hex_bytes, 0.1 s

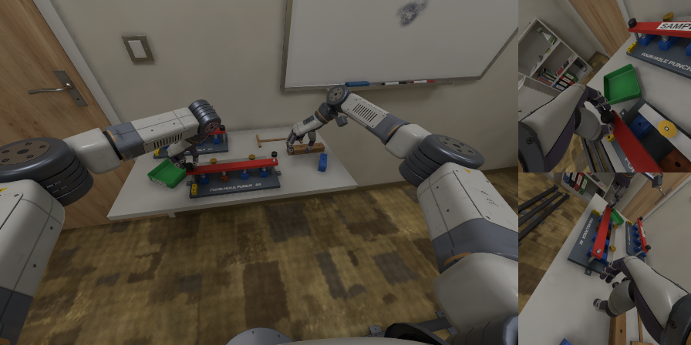R 161 420 572, 0 100 0, -100 0 4, 41, tips 14 19 124, 24 75 125, 6 75 125, -10 40 66, -22 40 59. L -254 421 483, -1 100 0, 100 1 -9, 24, tips 14 -26 124, 24 -65 125, 6 -65 125, -10 -43 56, -22 -42 51. Base. Head -9 44. Camera 517, 0 69 72, 100 0 0

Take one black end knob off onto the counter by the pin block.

8008008008008008009198008008008008008008008008008008008008008008008047FF7F78008008009E080B8298007FE7CD8018007C0802802814830805810814800800800800800
